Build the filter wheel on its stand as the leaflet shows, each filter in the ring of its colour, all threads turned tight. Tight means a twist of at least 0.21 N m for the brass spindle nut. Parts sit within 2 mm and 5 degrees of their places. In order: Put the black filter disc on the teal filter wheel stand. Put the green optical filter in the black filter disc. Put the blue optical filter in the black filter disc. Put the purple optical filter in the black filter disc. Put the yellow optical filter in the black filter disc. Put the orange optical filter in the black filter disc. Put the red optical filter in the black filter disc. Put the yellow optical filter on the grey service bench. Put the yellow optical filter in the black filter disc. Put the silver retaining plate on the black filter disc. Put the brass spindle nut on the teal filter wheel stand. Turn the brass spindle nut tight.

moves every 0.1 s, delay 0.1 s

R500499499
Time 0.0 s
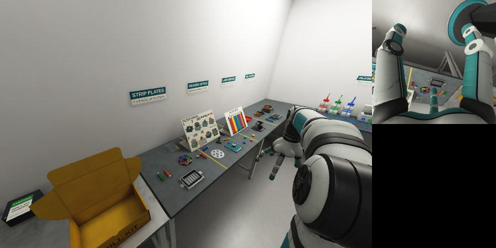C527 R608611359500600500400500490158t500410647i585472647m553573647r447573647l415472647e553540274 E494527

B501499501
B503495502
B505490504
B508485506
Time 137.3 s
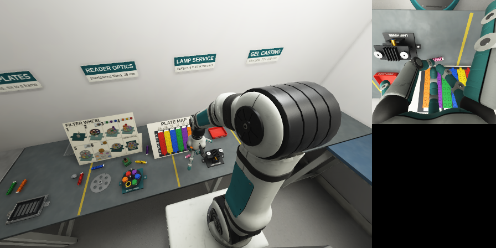C546 R520666354500600500424500565007t500489647i613463629m507509647r493509647l388463630e537533282 E488545

hold
hold
hold
hold
hold
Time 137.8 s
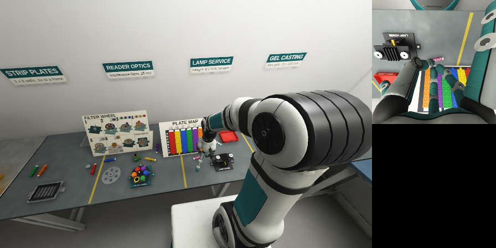C545 R530666352500600500429500570007t500489647i613463629m507509647r493509647l388463630e541533279 E492545

hold
B500498498
B499495494
B499490490
B498486486
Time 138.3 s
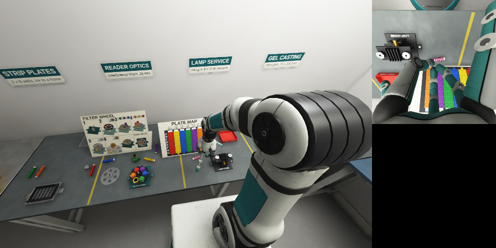C545 R530666352500600500429500570007t500489647i613463629m507509647r493509647l388463630e542533279 E492545

B497481482
B497477477
B496473473
B495470469
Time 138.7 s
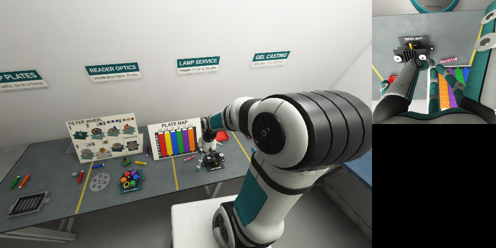C545 R530666352500600500429500570007t500489647i613463629m507509647r493509647l388463630e540533279 E492545

B495466465
B495462462
B493458458
B492455454
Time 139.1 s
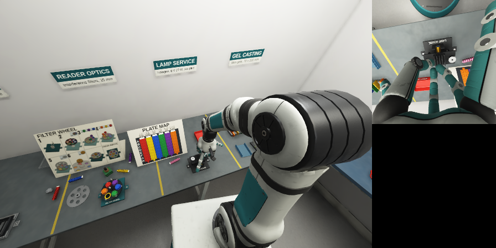C545 R530666352500600500429500570007t500489647i613463629m507509647r493509647l388463630e542533279 E492545

B492451451
B492448448
B491446445
B490443442
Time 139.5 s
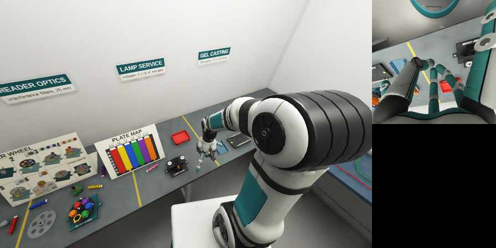C545 R530666352500600500429500570007t500489647i613463629m507509647r493509647l388463630e538533279 E492545

B489440440
B489438437
B488436435
B488435433
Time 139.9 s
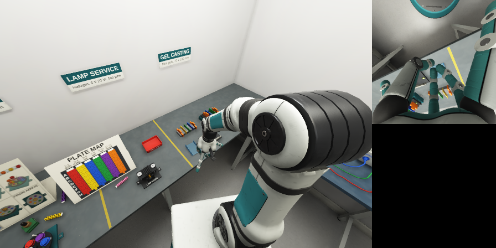C545 R530666352500600500429500570007t500489647i613463629m507509647r493509647l388463630e537533279 E492545

B487433432
B487431430
B487430429
B487429428
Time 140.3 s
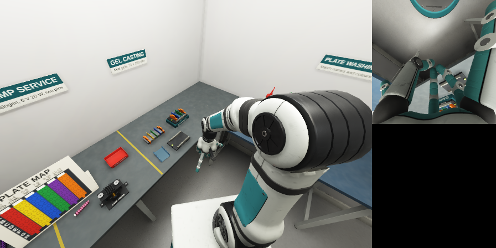C545 R530666352500600500429500570007t500489647i613463629m507509647r493509647l388463630e541533279 E492545

B487429428
B486428427
B486428427
B486428427
